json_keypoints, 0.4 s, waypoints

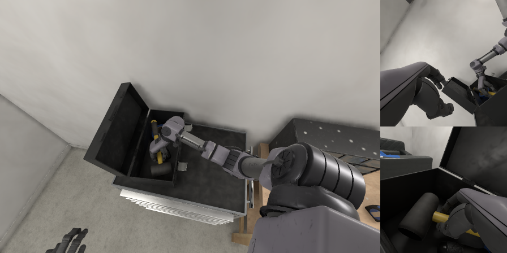R 472 -274 1016, -21 27 -94, 78 62 0, 10, tips 15 34 124, 22 62 125, 5 56 125, -12 43 56, -28 40 50. L 448 94 1271, 37 -67 -64, -16 63 -76, 44, tips 15 -18 124, 23 -76 125, 5 -76 125, -11 -40 66, -27 -38 59. Base. Head -63 57. Camera 191 -63 1813, 25 -49 -84, -89 -45 0
{"right": {"points": [497.3, -306.4, 1128.4, 460.2, -283.2, 1015.7, 483.8, -264.5, 1015.8], "thumb": [15.2, 33.7, 124.3], "index": [21.8, 61.9, 125.3], "middle": [5.0, 55.8, 124.7], "ring": [-11.8, 42.7, 55.5], "little": [-27.8, 40.2, 50.5]}, "left": {"points": [403.6, 174.2, 1348.3, 442.9, 113.9, 1247.2, 453.4, 73.6, 1295.2], "thumb": [14.9, -17.7, 124.1], "index": [23.1, -76.3, 125.2], "middle": [5.0, -76.3, 125.0], "ring": [-11.3, -40.2, 65.6], "little": [-27.1, -37.8, 59.3]}, "base": [0.0, 0.0, 0.000], "head": [-1.106, 0.990]}

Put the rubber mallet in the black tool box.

{"right": {"points": [497.6, -307.2, 1126.5, 464.5, -281.0, 1013.7, 480.2, -268.5, 1013.8], "thumb": [19.2, 53.5, 116.8], "index": [20.8, 44.9, 118.4], "middle": [5.0, 52.2, 123.1], "ring": [-11.7, 42.7, 55.5], "little": [-27.5, 39.9, 50.7]}, "left": {"points": [403.6, 173.8, 1348.5, 443.1, 113.8, 1247.3, 453.6, 73.4, 1295.4], "thumb": [15.0, -17.7, 124.1], "index": [23.3, -76.7, 125.1], "middle": [5.0, -76.0, 125.0], "ring": [-11.6, -40.8, 65.0], "little": [-27.2, -37.7, 58.9]}}
